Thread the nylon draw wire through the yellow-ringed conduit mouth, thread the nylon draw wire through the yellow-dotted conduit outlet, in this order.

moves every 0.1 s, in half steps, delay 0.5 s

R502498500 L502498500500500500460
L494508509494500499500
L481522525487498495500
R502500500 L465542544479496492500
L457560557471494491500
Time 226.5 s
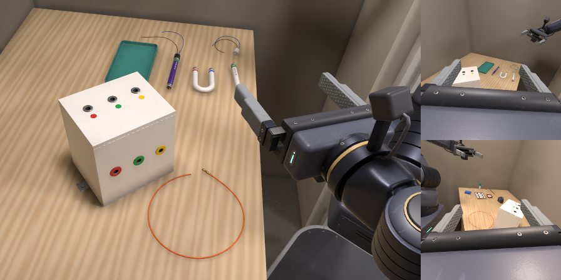C547 R551589461461507408411472536110e628545476 L534578349463507593593506537110e632559298

L456572563465496489500
L458576563463496489500
L464582560464494487500
L471588556464494487500
L483592550465494489500
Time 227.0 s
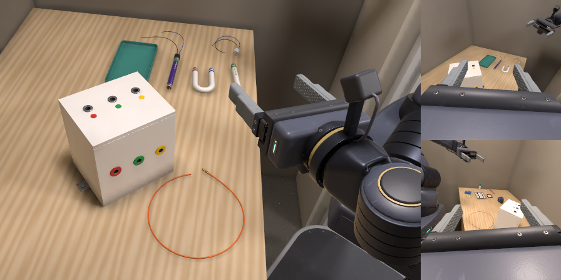C547 R551589461461507408411472536110e628545476 L528584355462518591592506538079e628555300

L489594547465496489500
R502498498 L501600541463496489500
L508602534464494487500
L517604528466494488500
L524600523466496488500
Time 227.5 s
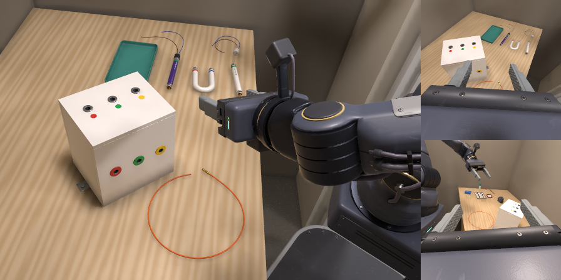C547 R550589462461507408411472536110e628545476 L518608372462552577592509539070e608540310

L531600518465496489500
L539602511463496489500
L546600506466496488500
L548596503466496486500
L549588499468496488500
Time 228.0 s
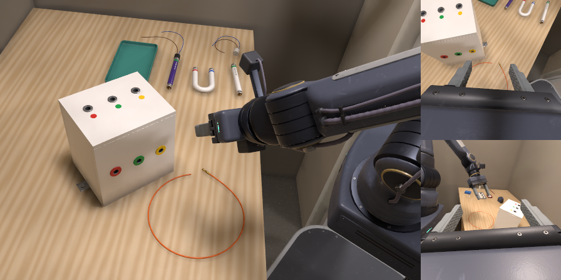C547 R550589462461507408411472536110e628545476 L520631380466574558591512539070e593534320

L543572496471498491500
L536554492479498492500
L528540493485498495500
L517524495493500497500
L511510498496500497500
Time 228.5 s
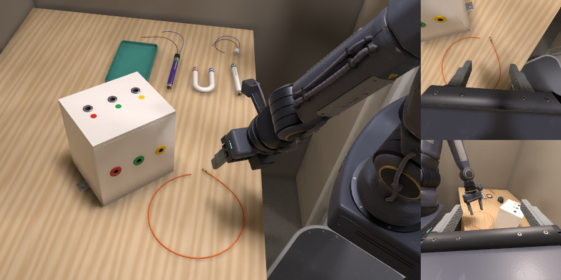C547 R550589461461507408411472536110e628545476 L530657382474591531591513538070e572533338

hold
hold
hold
hold
hold
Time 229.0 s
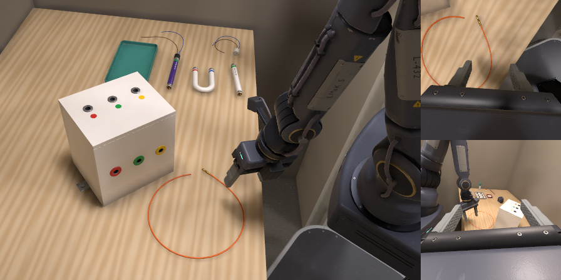C547 R550589461461507408411472536110e628545476 L537669381478596516592514537070e560536357

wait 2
L501514494501500496460
L498530489499500492460
L497546485498502487460
L498550487499502484460
L502544490501502486473
L501534494500502490500
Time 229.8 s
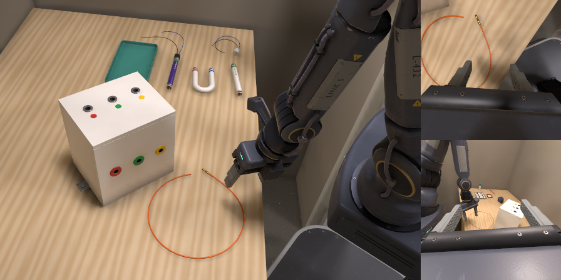C547 R550589462461507408411472536110e628545476 L537668381479596516592514537070e560536358

L501524496499500494500
L502518498499500494500
L502512498
L502508498500500498500
hold
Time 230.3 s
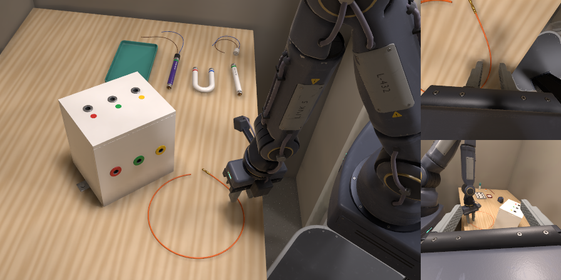C547 R550589461461507408411472536110e628545476 L536681378491598516593503536020e544546356

hold
hold
L502500500500500500480
hold
hold
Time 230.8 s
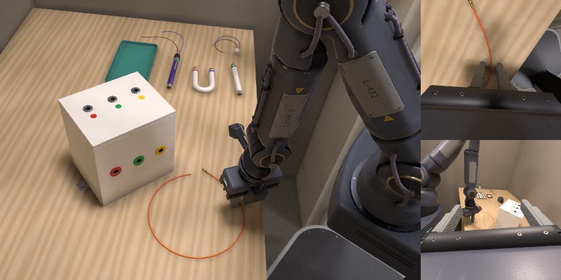C547 R550589461461507408411472536110e628545476 L537684378494599515593500536020e540549356

hold
L498500498
hold
L500500498
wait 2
L498486498502502502500
L495468495503504505500
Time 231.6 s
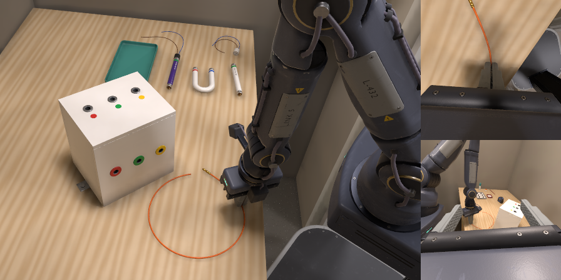C547 R550589462461507408411472536110e628545476 L537684378494599515593500536001e540549356

L486452487504506509500
L475444479506508511500
L463442469508508514500
L456446461508508514500
L449454458506508513500
L443458457506508513500
L442464461506508513500
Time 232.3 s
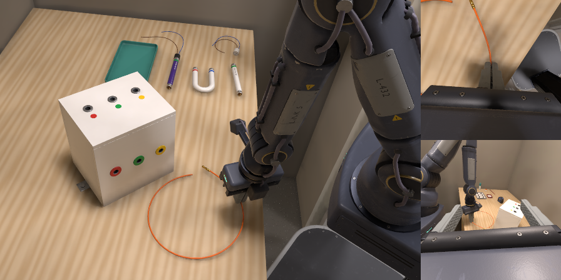C547 R550589461461507408411472536110e628545476 L535678377491598517594502534001e546544353

L445470465506508513500
L451478477504506511500e508506469
L462486487504504509500e500506480
L472490497e494506489
L481494505501502504500e493504497
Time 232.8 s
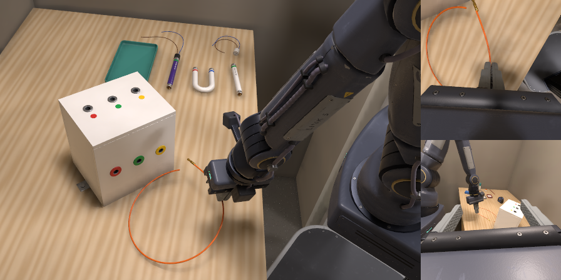C547 R550589461461507408411472536110e628545476 L523666368482595524596511527001e560537338

Le494502499
hold
hold
L502498498502500500500
hold
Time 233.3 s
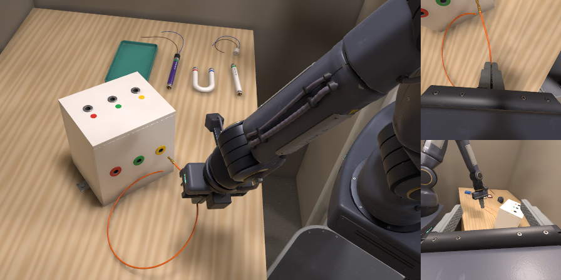C547 R550589461461507408411472536110e628545476 L511661363475592529596518523001e562538331

hold
hold
L497498507
L490496512
L487496516
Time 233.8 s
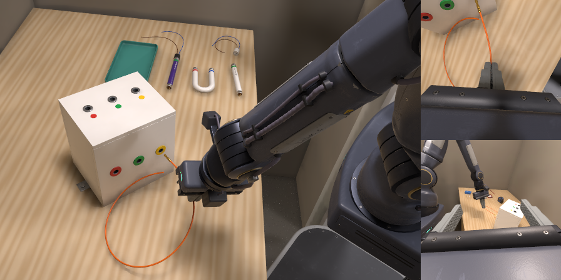C547 R550589461461507408411472536110e628545476 L510660364475592530596519523001e561538331

L487498516
L488498520
L486498522
L485498526500494502500
L488500530502488502500
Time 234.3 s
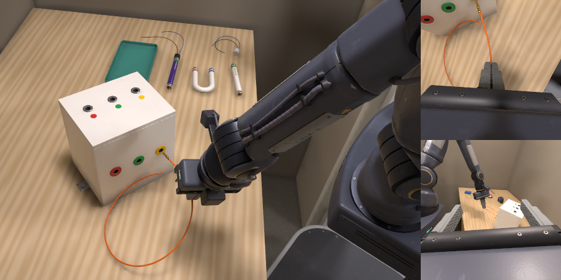C547 R550589461461507408411472536110e628545476 L509660365475592530595519523001e561539331

L487500538504484503500
L484502540504482503500
L482502539504482503500
L482500539504482503500
L481500539504480503500
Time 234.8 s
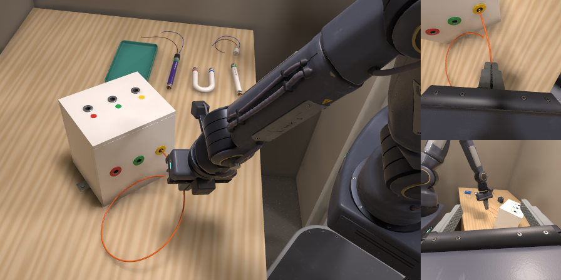C547 R550589461461507408411472536110e628545476 L505660370474592529595519524001e557539335

L479500539502482502500
L479502535502482502500
L482500531501484504500
L485500524503488505500
L489498516502492502539
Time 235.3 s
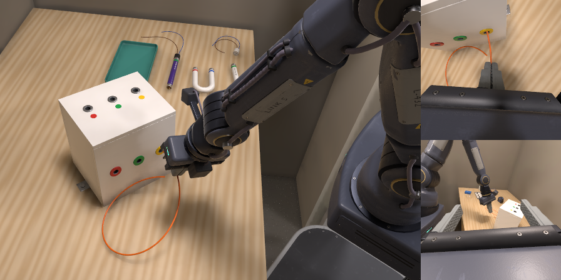C547 R550589461461507408411472536110e628545476 L501661380468591528590520539001e553540344

L495498507502494500500
hold
hold
hold
hold
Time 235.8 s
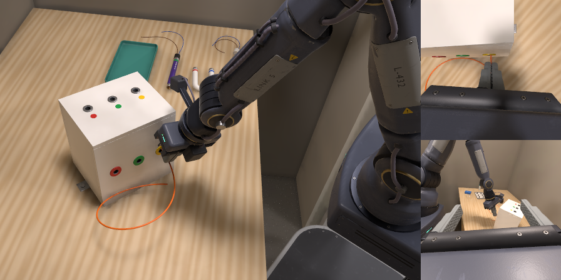C547 R550589462461507408411472536110e628545476 L495662389462589524583521552001e551541357

hold
hold
hold
hold
L509504483494512499504
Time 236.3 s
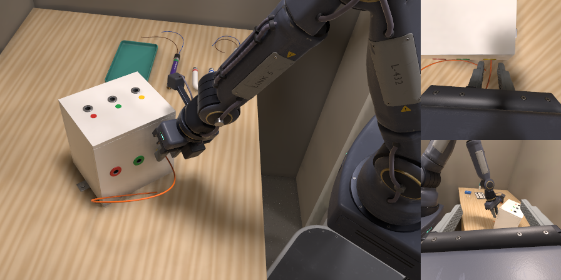C547 R550589461461507408411472536110e628545476 L495661389462589524582521554032e551540357

L516508468488526498500
L522506457484534497500
L521504455484536497500
L519500453482536499500
L515498452482534499500
L513492454482534499500
L509488451480534496500
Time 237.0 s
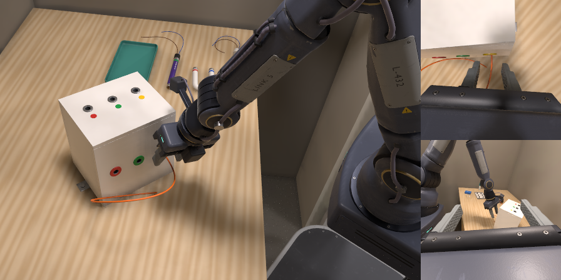C547 R550589461461507408411472536110e628545476 L497663385465591523587522543044e551540354

L504484454480534496500
L500482455480534498500
L496480455480534498500
L494478458480532498500
L490478464482530499500
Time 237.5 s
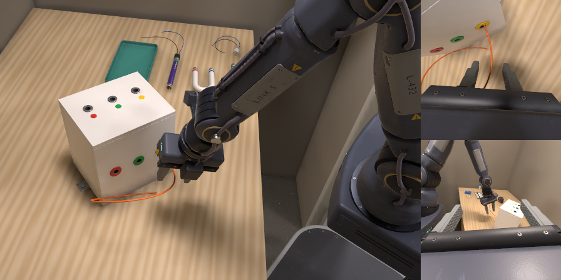C547 R550589461461507408411472536110e628545476 L500662375472594519596525514044e553539349

L491482472486524499500
L493488480492514501500
L498494491496506499500
hold
hold
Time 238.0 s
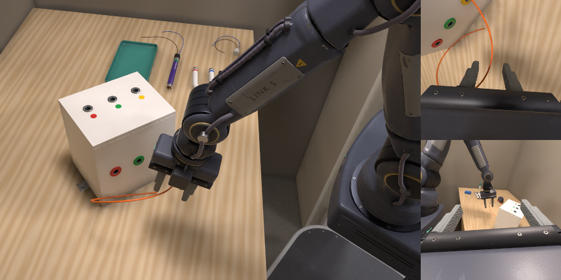C547 R550589461461507408411472536110e628545476 L499657362479597508595523477044e557537346

hold
hold
L498502502
L491506502500500500460
L493506503500500500460
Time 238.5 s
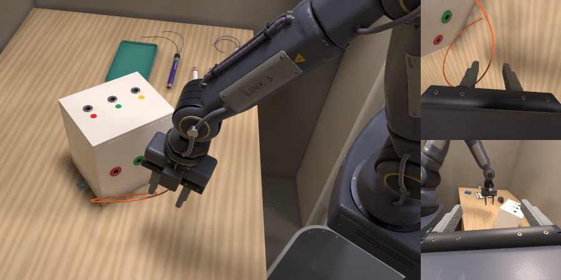C547 R550589461461507408411472536110e628545476 L498656359480598505592521467044e558537346

L498502502500500500460
L502498500
L502498500500500502460
hold
L502498500500500500500
hold
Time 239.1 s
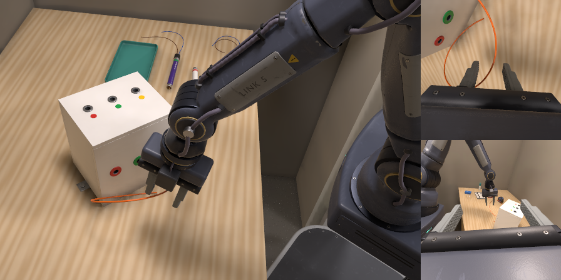C547 R550589461461507408411472536110e628545476 L496657360480598505592520468044e556538347

hold
hold
hold
hold
L507504507504492503500
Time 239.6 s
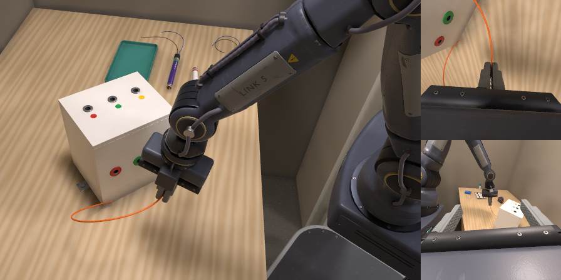C547 R550589461461507408411472536110e628545476 L496657360480598505592521467001e556538347

L513508519509482504500
L515512529511474506500
L514514535513470508500
L511516539515470509500
L507516538515468509500
L503514539515470509500
L499512540515470509500
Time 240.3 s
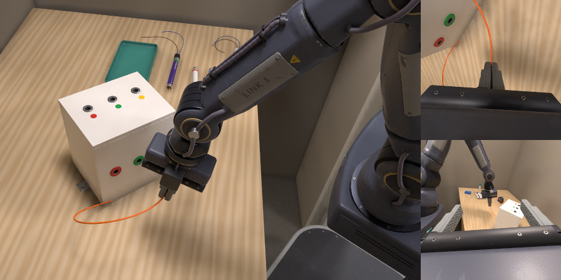C547 R550589461461507408411472536110e628545476 L497658362478597507594523476001e556538347

L497510538515470509500
L493508539515468509500
L491506539515470509500
L489504539515470509500
L485502536512470510500
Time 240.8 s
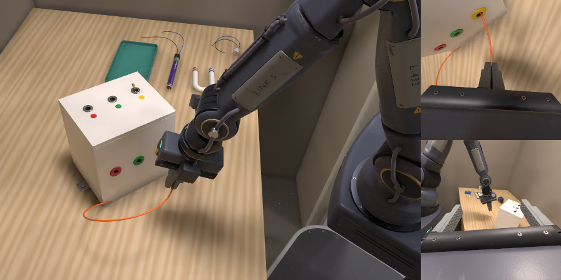C547 R550589461461507408411472536110e628545476 L499663373467594511594532508001e554539356

L483500536512472510500
L487498528511478508500
L490498521509484506500
L494498509505490505500
L499498504502496502500
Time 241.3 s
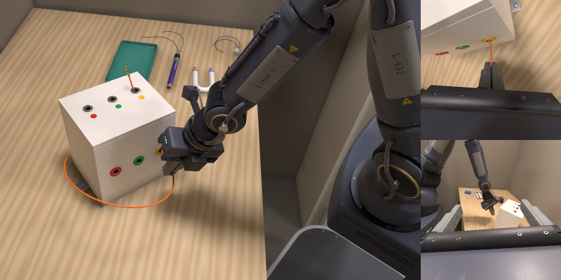C547 R550589461461507408411472536110e628545476 L496664382458590513587536534001e553540363

hold
hold
hold
hold
L500498498500500500523
